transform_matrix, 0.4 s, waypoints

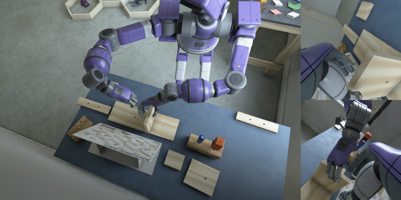R 484 -352 327, 2 1 -100, 12 99 1, 44, tips 15 17 125, 22 76 125, 4 76 125, -12 77 122. L 492 -255 187, 49 -10 -87, 31 95 6, 43, tips 15 -18 124, 21 -76 125, 4 -76 125, -13 -77 122. Base. Camera 854 -122 1194, -40 -12 -91, -13 99 -8
right matrix: -0.993 0.116 0.017 0.484 0.117 0.993 0.011 -0.352 -0.016 0.013 -1.000 0.327; gripper: 0.044; thumb: 0.015 0.017 0.125; index: 0.022 0.076 0.125; middle: 0.004 0.076 0.125; ring: -0.012 0.077 0.122
left matrix: -0.816 0.313 0.486 0.492 0.302 0.948 -0.104 -0.255 -0.493 0.063 -0.868 0.187; gripper: 0.043; thumb: 0.015 -0.018 0.124; index: 0.021 -0.076 0.125; middle: 0.004 -0.076 0.125; ring: -0.013 -0.077 0.122
base: 0.000 0.000 0.000

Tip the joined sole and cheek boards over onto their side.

right matrix: -0.993 0.116 0.017 0.484 0.116 0.993 0.012 -0.352 -0.015 0.013 -1.000 0.327; thumb: 0.016 0.017 0.125; ring: -0.012 0.077 0.121
left matrix: -0.815 0.313 0.488 0.509 0.301 0.948 -0.104 -0.259 -0.495 0.062 -0.867 0.159; thumb: 0.015 -0.017 0.124; index: 0.021 -0.075 0.125
